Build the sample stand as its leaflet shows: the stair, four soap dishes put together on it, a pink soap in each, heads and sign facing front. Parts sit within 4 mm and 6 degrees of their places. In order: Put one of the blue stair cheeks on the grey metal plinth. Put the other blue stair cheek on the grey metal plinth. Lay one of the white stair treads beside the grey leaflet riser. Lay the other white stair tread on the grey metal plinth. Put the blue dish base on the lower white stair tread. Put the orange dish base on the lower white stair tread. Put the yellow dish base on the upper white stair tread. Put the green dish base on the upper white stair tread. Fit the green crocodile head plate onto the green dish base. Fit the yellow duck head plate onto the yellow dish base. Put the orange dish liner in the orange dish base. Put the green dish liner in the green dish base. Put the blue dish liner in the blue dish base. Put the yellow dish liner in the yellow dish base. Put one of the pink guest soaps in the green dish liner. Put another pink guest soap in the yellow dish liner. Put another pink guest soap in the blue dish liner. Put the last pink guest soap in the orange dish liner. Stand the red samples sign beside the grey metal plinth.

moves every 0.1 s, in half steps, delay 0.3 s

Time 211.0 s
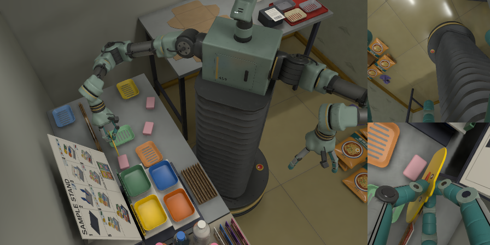C555 R415800445518591464411500454000t500492646i505504646m495504645e410762535 L601758395501600500408501460142t500582647i571459647m429459647e663721417

R602454383e514516339
R589460372e524512333
R576468365e536506335
R560474357e548504335
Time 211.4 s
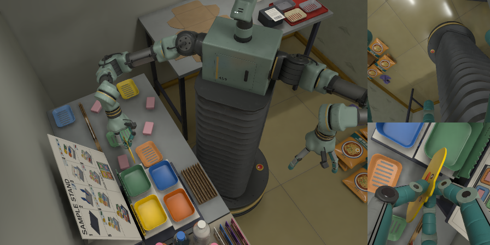C555 R434791428519591464411500454000t500492646i505504646m495504645e410766513 L600758394501600500408501460142t500582647i571459647m429459647e663721417

R545482351
R528492345
R515500341
R500510347e589496365
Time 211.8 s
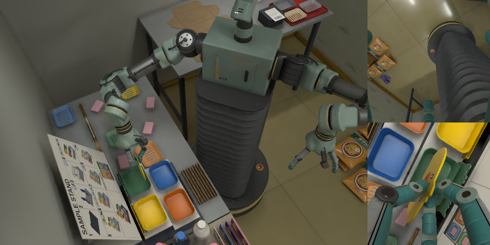C555 R445787405519591464411501454000t500492646i505504646m495504645e417766486 L601758394501600500408501460142t500582647i571459647m429459647e663721417

R488518358
R482528380
R479536406
R481538432
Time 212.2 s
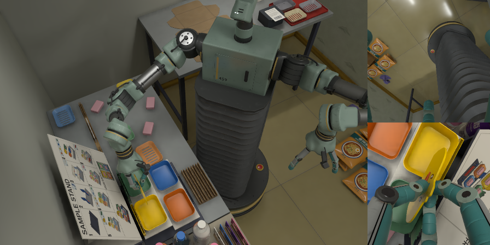C555 R446788379519591464411501454000t500492646i505504646m495504645e430765464 L601758394501600500408501460142t500582647i571459647m429459647e663721417

R483538455
R486530475
R490520490
hold
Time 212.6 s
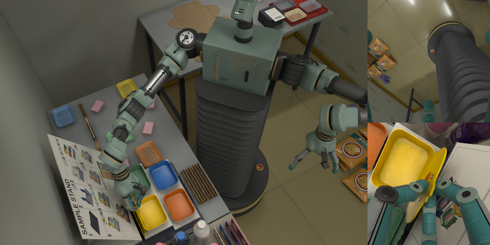C555 R444794365519591464411501454000t500492646i505504646m495504645e439762453 L601758394501600500408501460142t500582647i571459647m429459647e663721417

R497502502
hold
hold
hold
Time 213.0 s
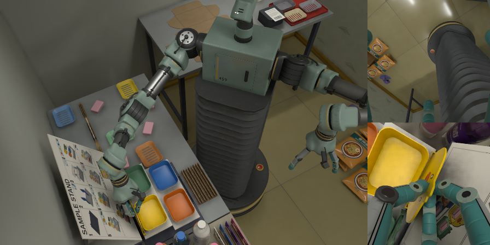C555 R443796364519591464411500454000t500492646i505504646m495504645e441763452 L601758394501600500408501460142t500582647i571459647m429459647e663721417

R498502504
R496506505502500499500
R496510505
R496510505503500498500
R499512506
R499512506
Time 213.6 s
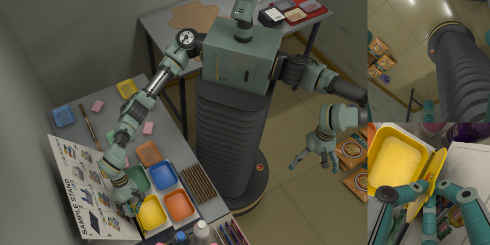C555 R442798364519591464411501454000t500492646i505504646m495504645e441763452 L601758394500600500408501460142t500582647i571459647m429459647e663721417

R501512504
R499512506
R499512506
R499512506
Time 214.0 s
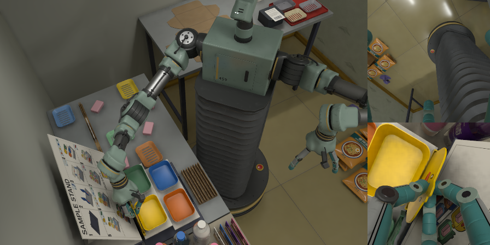C555 R442800364520592465411502454000t500492646i505504646m495504645e441763452 L601758394501600500408501460142t500582647i571459647m429459647e663721417

R500512503
R500512503
R500512503
R499512506
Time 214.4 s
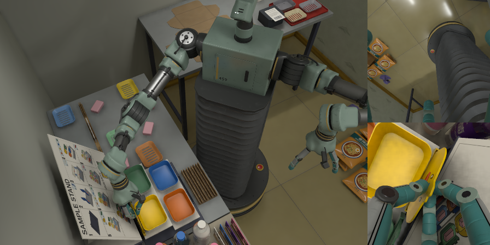C555 R442802364520592465411502454000t500492646i505504646m495504645e442765452 L601758394501600500408501460142t500582647i571459647m429459647e663721417

hold
hold
R500498503
hold
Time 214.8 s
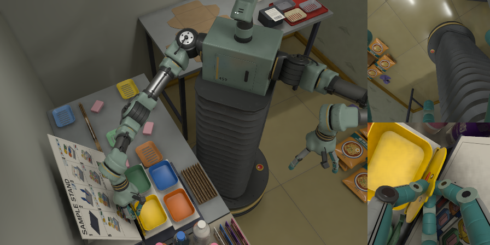C555 R442805364520592465411502454000t500492646i505504646m495504645e442766453 L601758394500600500408501460142t500582647i571459647m429459647e663721417

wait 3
Rt500517490i480488485m520488485
Rt500506497i493496496m507496496
Rt500499500i501500500m499500500
Rt500498500i502501500m498501500
Rt500497500i502501500m498501500
Rt500497499i503502499m497502499
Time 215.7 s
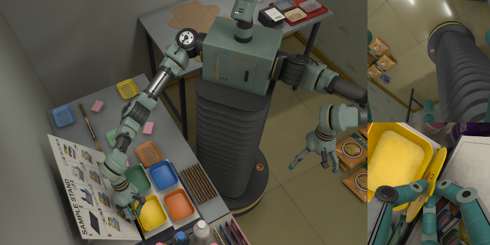C555 R442805364520592465411502454000t500491647i506505646m494505646e442766453 L601758394500600500408501460142t500582647i571459647m429459647e663721417

Rt500496499i505502500m496502500
Rt500497500m496501501
R499494506i504501501m496501501
R499478506
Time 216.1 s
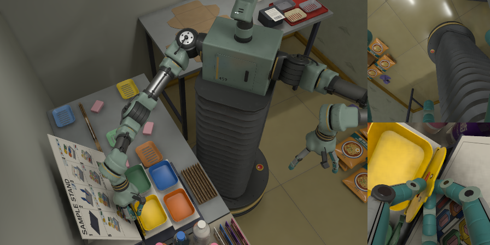C555 R442805364520592465411502454007t500487646i508506646m491506645e442766453 L601758394501600500408501460142t500582647i571459647m429459647e663721417

R499462506
R500448503
R498446504
R501460504
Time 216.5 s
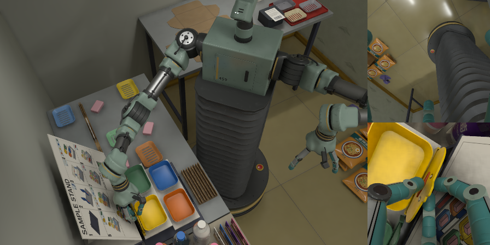C555 R442804364520592465411502454014t500484646i513507646m487508646e442765452 L601758394501600500408501460142t500582647i571459647m429459647e663721417

R499476506
hold
hold
hold
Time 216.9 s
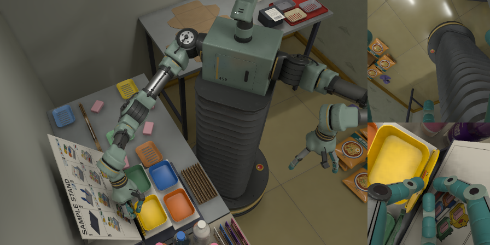C555 R442796364520592465411502454015t500484647i513508646m487508646e441762452 L601758394500600500408501460142t500582647i571459647m429459647e663721417

hold
hold
hold
R498498507
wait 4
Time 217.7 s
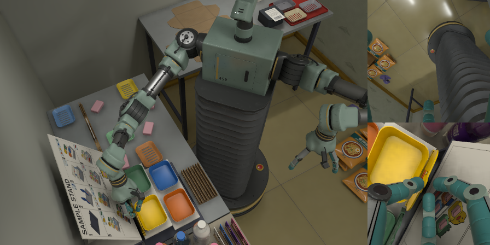C555 R442796364520592465411502454015t500484647i513508646m487508646e441762452 L601758394500600500408501460142t500582647i571459647m429459647e663721417

R494490522502500499500t500497500i504502500m497502500
R487482545506498498500
R473480581510498497500
R466484611513496498500
R457496638518496497500
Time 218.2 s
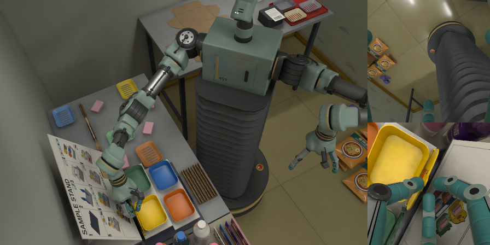C555 R441796365520592466411502454018t500483647i515508646m486508646e439762453 L601758394500600500408501460142t500582647i571459647m429459647e663721417

R456506657520494497500
R454518665523492497500
R460532669525492496500e433512616
R463546666525492496500e444516618
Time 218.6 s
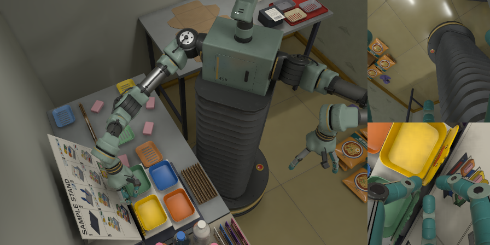C555 R436794383521594473412506453022t500481647i517510646m484510646e427764467 L601758394500600500408501460142t500582647i571459647m429459647e663721417

R470558663525494496500e454518618
R476572654525494496500e466520614
R483586646525494496500e477524605
R490600633523492497500e490534593
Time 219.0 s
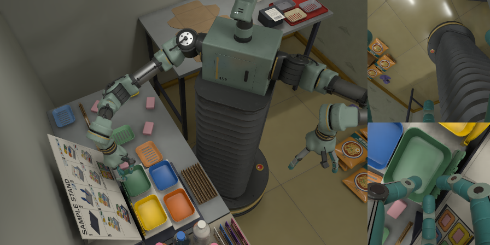C555 R429800409523596485414513451022t500481647i517510646m484510646e417767487 L601758394501600500408501460142t500582647i571459647m429459647e663722417

R499610618523492497500e501542577
R508618597522494499500e512550559
R515622579520494500500e520554540
R518614557517496500500e526554521
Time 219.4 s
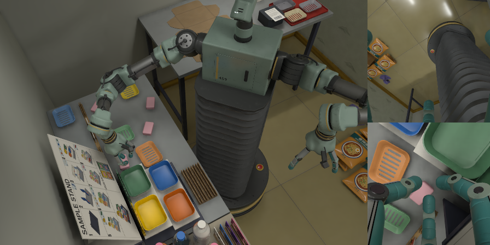C555 R426814432525597499416521450022t500481647i517510646m484510646e414771504 L601758394501600500408501460142t500582647i571459647m429459647e663721417

R520600540514496499500e528552507
R518578527512496499500
R516556518508498501500
R510532510
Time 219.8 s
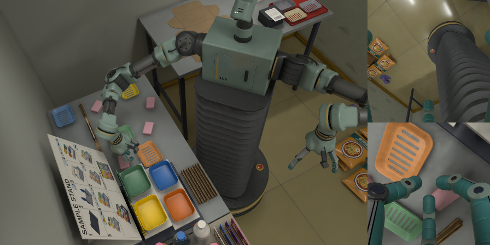C555 R428833445525596510418527450022t500481647i517510646m484510646e417780510 L601758394501600500408501460142t500582647i571459647m429459647e663721417

R505514506
hold
hold
hold
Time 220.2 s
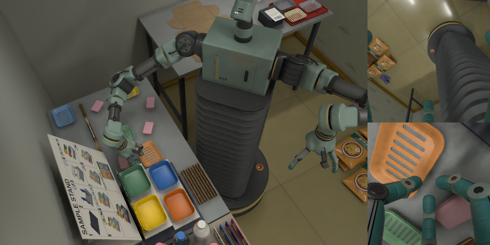C555 R431843448525596515418529450022t500481647i517510646m484510646e419784510 L601758394501600500408501460142t500582647i571459647m429459647e663721417

hold
hold
R502498499
hold
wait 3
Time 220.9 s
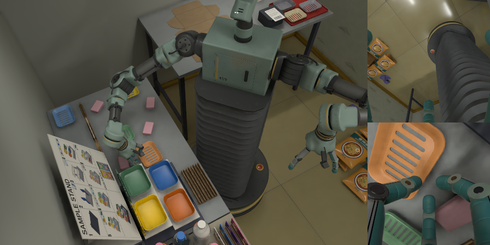C555 R431843448525596515418529450022t500481647i517510646m484510646e420784509 L601758394501600500408501460142t500582647i571459647m429459647e663721417

R505514504500498500500
R508530507
R512540509
R510538510
R508526507
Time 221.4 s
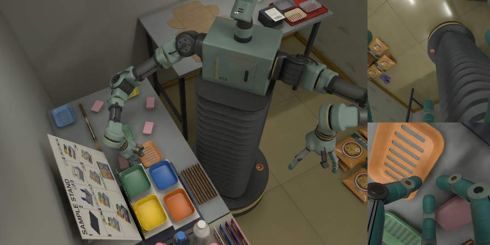C555 R431844448525596515418529450022t500481647i517510646m484510646e420785509 L601758394501600500408501460142t500582647i571459647m429459647e663721417

hold
hold
hold
hold
